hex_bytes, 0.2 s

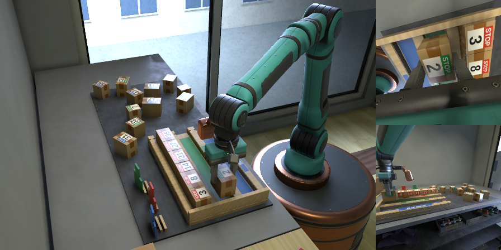R 109 740 819, 0 100 0, -93 0 -37, 50. Camera 852, 0 56 83, 100 0 0

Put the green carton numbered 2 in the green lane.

7FE7FC811800800800933
